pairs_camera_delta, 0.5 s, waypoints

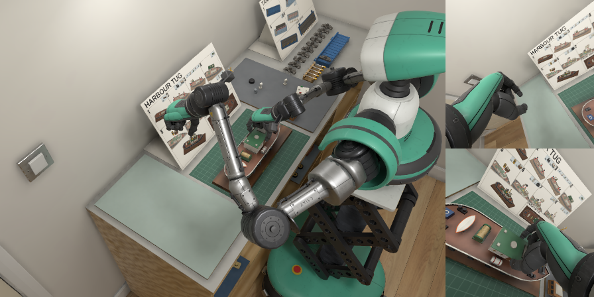R 133 -51 1401, -1 64 77, -83 -43 35, 32, tips 14 15 124, 14 79 125, 6 45 63, -10 43 56, -22 42 50. L -104 -53 1067, 1 63 77, 84 41 -35, 9, tips 15 -30 124, 15 -64 125, 6 -43 74, -10 -40 66, -22 -39 59. Base. Camera 1155, 0 -64 -77

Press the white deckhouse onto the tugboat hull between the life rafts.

R: position x=+0 y=+4 z=+3 rotation rx=-0.3 ry=-0.1 rz=+0.3 grip=-15 thumb thumb_x=+2 thumb_y=+29 thumb_z=-7 index index_x=+4 index_y=-30 index_z=-7 middle middle_x=+0 middle_y=+0 middle_z=+0 ring ring_x=+0 ring_y=+0 ring_z=+0 little little_x=+0 little_y=+0 little_z=+0 | L: position x=+0 y=+0 z=+0 grip=+1 thumb thumb_x=+0 thumb_y=+0 thumb_z=+0 index index_x=+0 index_y=+0 index_z=+0 middle middle_x=+0 middle_y=+0 middle_z=+0 ring ring_x=+0 ring_y=+0 ring_z=-1 little little_x=+0 little_y=+0 little_z=+0 | base forward=+0 left=+0 turn_left=+0.0
